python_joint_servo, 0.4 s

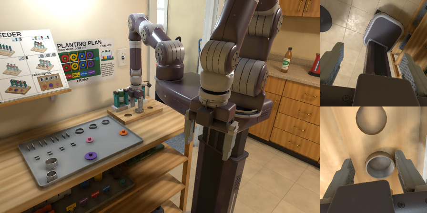R joints 94 68 -4 116 25 1 -126, 34 -527 947, 1 1 -100, 11 -99 -1, 68. L joints 17 -17 36 124 0 37 0, 277 256 1214, 0 0 -100, 29 -96 0, 94. Torso joints 920. Base. Camera 651 559 1538, -54 -73 -42, -81 58 3
right.servo_j([1.646, 1.186, -0.074, 2.027, 0.436, 0.010, -2.197])
right.gripper.move(0.068)
left.servo_j([0.299, -0.294, 0.633, 2.158, -0.004, 0.649, 0.002])
left.gripper.move(0.094)
torso.move(0.920)
base.move(0.000, 0.000, 0.000)

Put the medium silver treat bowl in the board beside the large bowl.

right.servo_j([1.379, 0.770, 0.675, 1.681, 0.578, 0.022, -2.072])
right.gripper.move(0.062)
left.servo_j([0.299, -0.293, 0.633, 2.157, -0.003, 0.649, 0.000])
